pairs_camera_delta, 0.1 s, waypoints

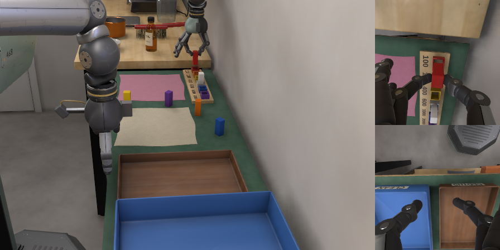R -175 70 895, -3 87 49, -18 -48 86, 52, tips 0 -35 145, 23 103 129, 0 34 147, -23 103 129. L 33 -301 1691, -2 87 49, 99 -5 13, 14, tips 0 17 145, 23 -80 145, 0 -15 147, -23 -80 145. Base. Camera 664, 3 -87 -49

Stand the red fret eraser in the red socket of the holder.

R: position x=+0 y=+0 z=+0 rotation rx=-0.2 ry=+0.1 rz=-0.1 grip=+1 thumb thumb_x=+0 thumb_y=+1 thumb_z=+0 index index_x=+0 index_y=+0 index_z=+0 middle middle_x=+0 middle_y=+0 middle_z=+0 ring ring_x=+0 ring_y=+0 ring_z=+0 | L: position x=+1 y=+11 z=+6 grip=-13 thumb thumb_x=+0 thumb_y=-13 thumb_z=-5 index index_x=+0 index_y=+0 index_z=+0 middle middle_x=+0 middle_y=+20 middle_z=-9 ring ring_x=+0 ring_y=+0 ring_z=+0 | base forward=-1 left=+0 turn_left=+0.0
